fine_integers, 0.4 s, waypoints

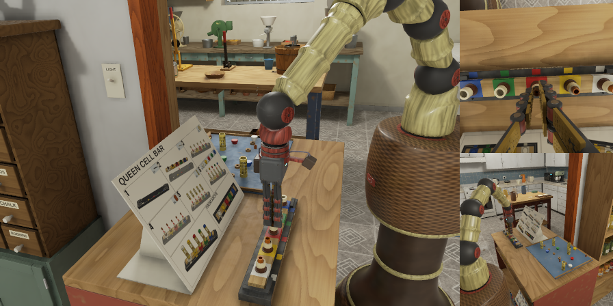R 622 373 83, 0 0 -100, 36 93 0, 10. Base. Camera 750 1093 595, -3 -91 -42, -100 5 -4
62214,37300,8327,5763,30880,18,976,0,0,0

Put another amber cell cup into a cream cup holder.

62212,37308,8334,5628,30911,5,2476,2,-1,0
